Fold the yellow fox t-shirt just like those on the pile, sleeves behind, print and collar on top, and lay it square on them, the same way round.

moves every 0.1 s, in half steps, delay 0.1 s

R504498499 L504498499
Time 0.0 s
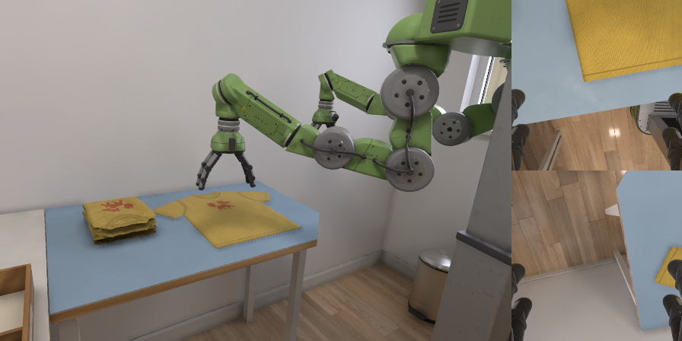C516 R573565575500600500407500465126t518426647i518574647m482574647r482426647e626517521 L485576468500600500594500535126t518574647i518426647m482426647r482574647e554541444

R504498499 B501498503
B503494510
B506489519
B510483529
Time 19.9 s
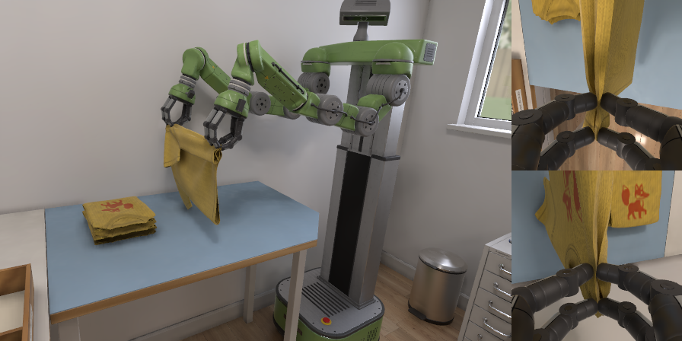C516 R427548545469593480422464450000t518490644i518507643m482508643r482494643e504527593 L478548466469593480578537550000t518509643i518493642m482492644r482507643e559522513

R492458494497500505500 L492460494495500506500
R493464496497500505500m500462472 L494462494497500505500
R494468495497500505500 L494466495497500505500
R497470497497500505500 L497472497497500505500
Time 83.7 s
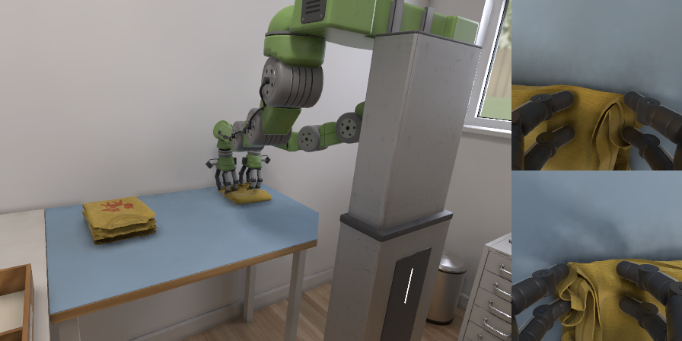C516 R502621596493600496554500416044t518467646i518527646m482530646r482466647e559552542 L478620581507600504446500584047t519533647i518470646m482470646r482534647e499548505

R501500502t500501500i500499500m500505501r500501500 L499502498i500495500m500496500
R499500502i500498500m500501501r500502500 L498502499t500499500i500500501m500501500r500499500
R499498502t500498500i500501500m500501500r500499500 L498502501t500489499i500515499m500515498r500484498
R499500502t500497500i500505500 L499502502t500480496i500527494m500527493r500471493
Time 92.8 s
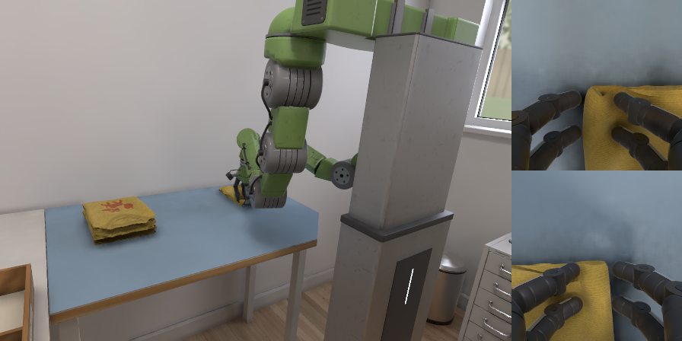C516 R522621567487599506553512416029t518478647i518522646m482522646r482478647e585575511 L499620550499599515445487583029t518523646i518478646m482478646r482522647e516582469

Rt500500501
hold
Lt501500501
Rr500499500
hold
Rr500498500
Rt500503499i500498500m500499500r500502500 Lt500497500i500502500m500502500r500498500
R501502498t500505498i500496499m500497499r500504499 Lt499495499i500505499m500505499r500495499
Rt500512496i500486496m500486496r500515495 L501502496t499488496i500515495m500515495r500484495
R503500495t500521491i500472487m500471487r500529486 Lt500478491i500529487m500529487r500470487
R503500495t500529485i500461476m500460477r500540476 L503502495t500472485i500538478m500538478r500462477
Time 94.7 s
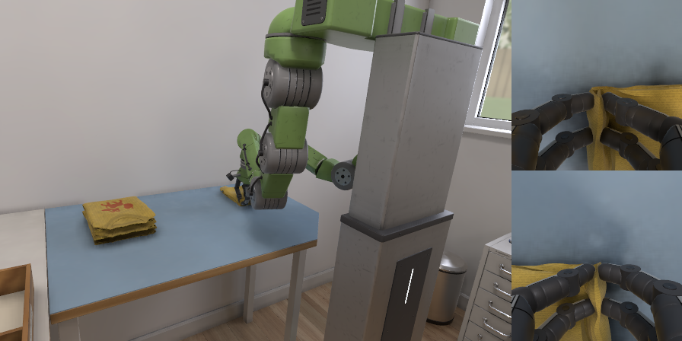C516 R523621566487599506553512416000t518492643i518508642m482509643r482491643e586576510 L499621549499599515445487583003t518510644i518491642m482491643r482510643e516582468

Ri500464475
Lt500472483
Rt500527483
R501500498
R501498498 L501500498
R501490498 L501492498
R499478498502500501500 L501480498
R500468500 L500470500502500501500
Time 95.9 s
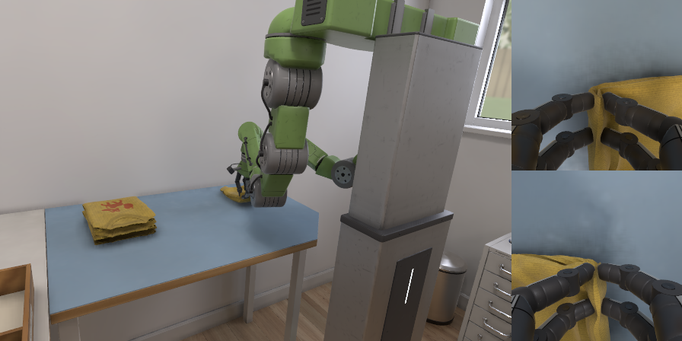C516 R523613566486599508553515416000t518492643i518508642m482509643r482491643e586574511 L499613549498599516445485582003t518510644i518491643m482491643r482510643e516581469

R499456502502500501500 L499456502502500501500
R497454503502500501500 L497454503502500501500
R497452503502500501500 L497452505
R499452502502500501500 L497452505502500501500
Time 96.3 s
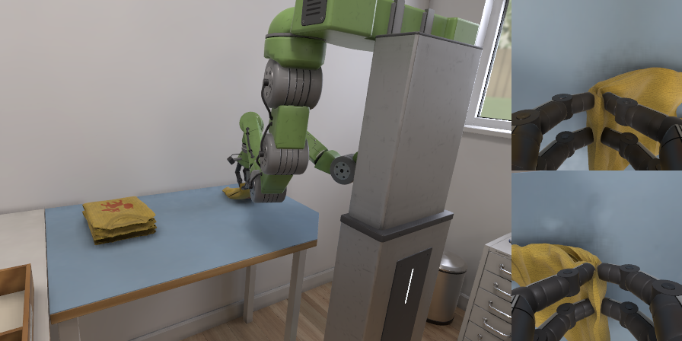C516 R523603566485598510553517417000t518492643i518508642m482509643r482491643e585571512 L499603550497598519446483582003t518510644i518491643m482491643r482510643e515578472

R499454504502500501500r500537473 L497454503503500503500
R499454502502500501500 L497454503r500461473
R500454500502500501500 L499454502502500501500
R500456500502500501500 L500454500502500501500
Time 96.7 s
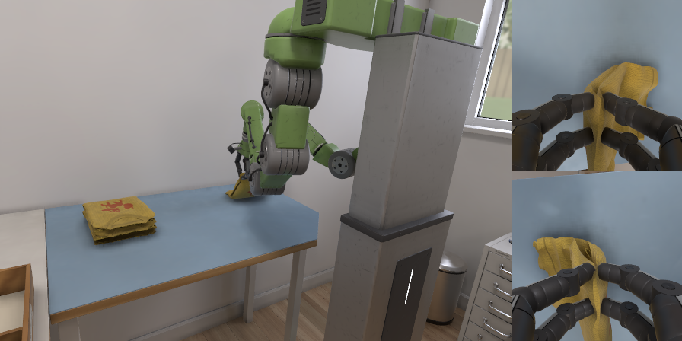C516 R522593568484598512552519417000t518491643i518508642m482509643r482491643e583566513 L498593551495598520446481582003t518510644i518491643m482492643r482510643e515573475

R500458500502502501500 L499458498
R499460498502502501500 L500460500502500501500
R501462498502500501500 L500462500
R502466499 L500466500502500501500
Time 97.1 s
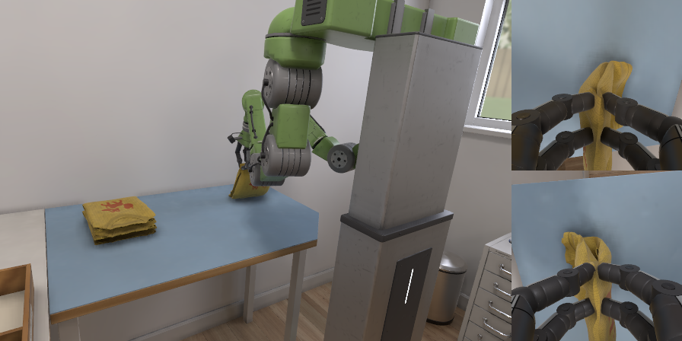C516 R522584568483597514552521417000t518491643i518508642m482509643r482491643e582562514 L498584552495597522446479581003t518510644i518491643m482491643r482510644e515566476

R502470499502500501500 L501470498r500461472
R500480500 L501480498
L501492498501500502500
hold
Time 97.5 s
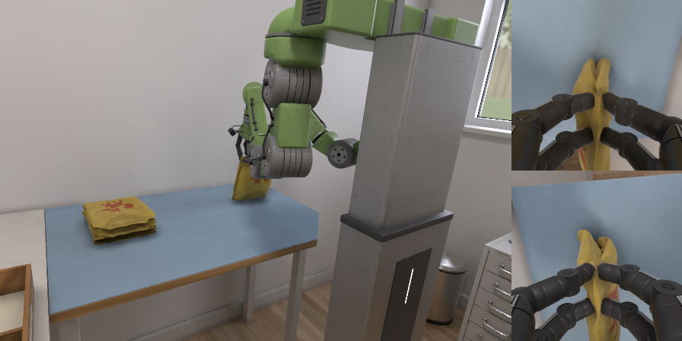C516 R522578568482597515551523417000t518491643i518508642m482509643r482491643e581558514 L498578552494597523446478581003t518510644i518491643m482491643r482510644e515561476

R501500498
hold
hold
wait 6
R501490498 L501492498
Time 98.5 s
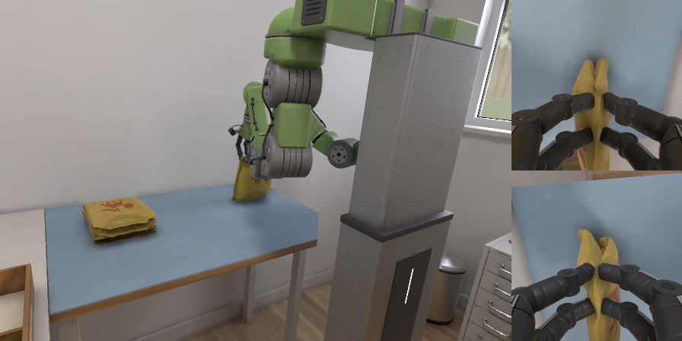C516 R522579568482597515552523417000t518491643i518508642m482509643r482491643e581558514 L498578552493597523446477581003t518510644i518491643m482491643r482510644e515561476

R501478498e505466496 L501480498e501468491
R501464498e505450496 L501464498e501452491
R501452498e502448499 L501452498e499450498
R501444498e499448502 L501444498e499448502
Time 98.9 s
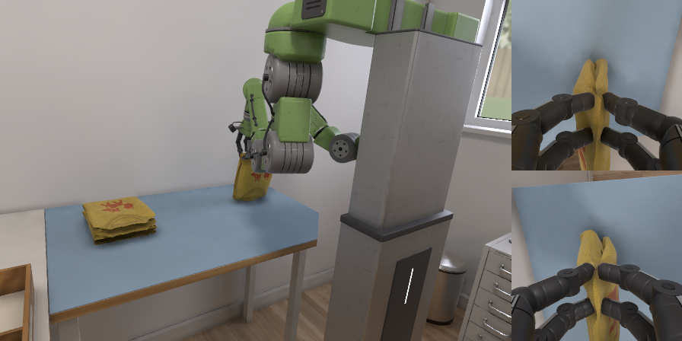C516 R522574568482597515552522417000t518491643i518508642m482509643r482491643e582552514 L498574552494597523446477581003t518510644i518491643m482491643r482510644e515555475

R502444499e497448503 L499442498e499448502
R502450499e499452502 L499450498e499452502
R501452498e499454502 L501454498e499454502
R501454498e499456502 L501454498e500456500
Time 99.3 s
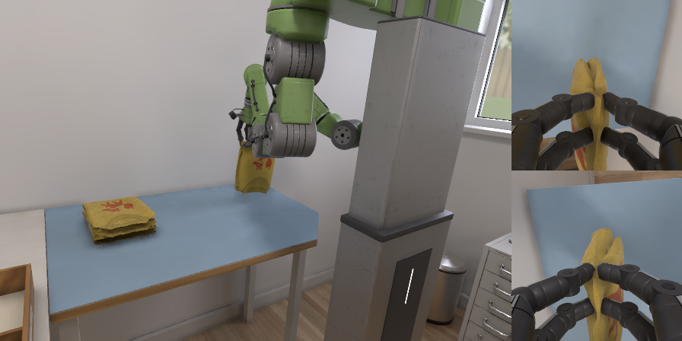C516 R522563568482597515552523417000t518491643i518508642m482509643r482491643e582541514 L497563552493597523446477581003t518510644i518491643m482491643r482510644e515544475

R501458498e499458502 L501456498e498458501
R501458498e499460502 L501458498e499460502
R501458498e499460502 L501460498e499460502
R501464498e501464502 L501464498e500464500
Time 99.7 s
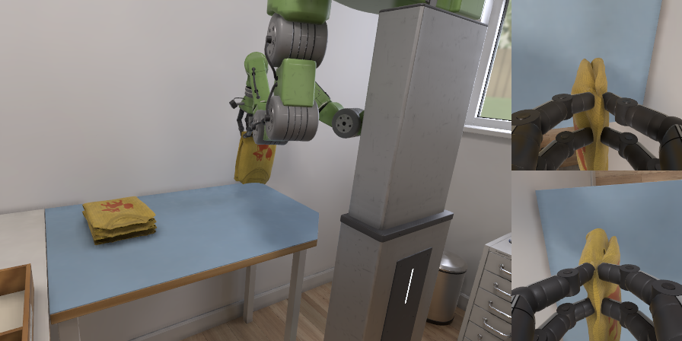C516 R522553568482597515552523417000t518491643i518508642m482509643r482491643e582532514 L498553552493597523446477581003t518510644i518491643m482491643r482510644e515535475

R501478498e502474499 L501478498e499476498
Re500488500 Le500490500
hold
hold
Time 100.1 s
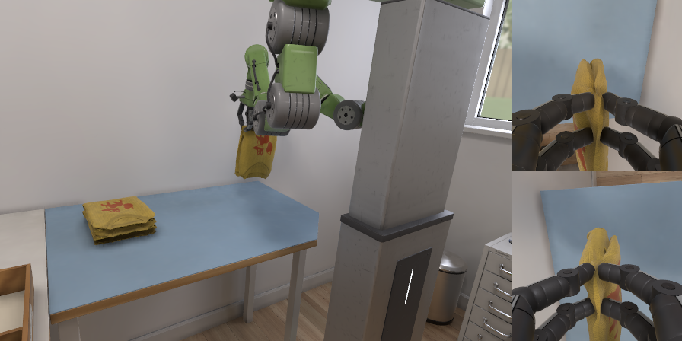C516 R522548568482597515552523417000t518491643i518508642m482509643r482491643e582526513 L498548552493597523446477581003t518510644i518491643m482491643r482510644e515530474

hold
hold
B500502500
B501508502
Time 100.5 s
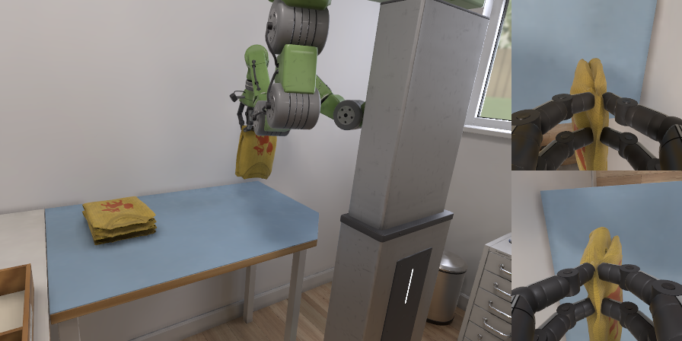C516 R522549568482597515552523417000t518491643i518508642m482509643r482491643e582526513 L498548552493597523446477581003t518510644i518491643m482491643r482510644e515530474

B501517504
R494498495 L494498495 B502527505
B502535507
B503542509
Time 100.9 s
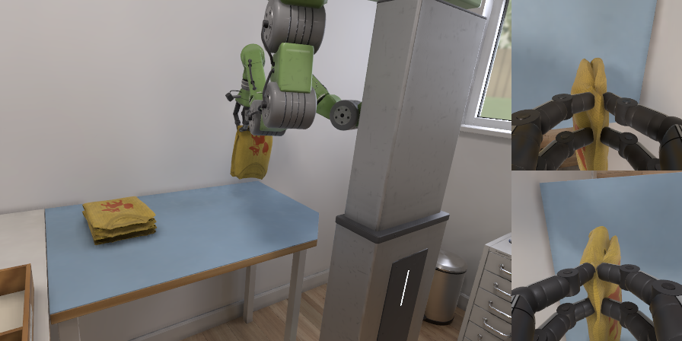C516 R516549565481597515552523418000t518491643i518508642m482509643r482491643e576526510 L492548549493597522445477581003t518510644i518491643m482491643r482510644e509530471

B503548510
B503554511
B503558512
B504561513
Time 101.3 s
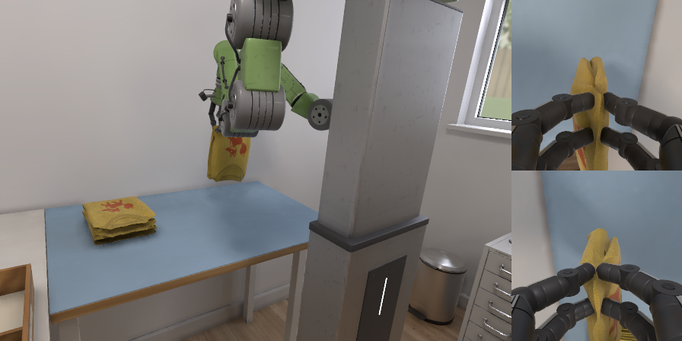C516 R493549552481597515555523419000t518491643i518508642m482509643r482491643e556526500 L470548536492597522443477579003t518510644i518491643m482491643r482510644e490530458

B504562513
B504563513
B504563513
B504561513
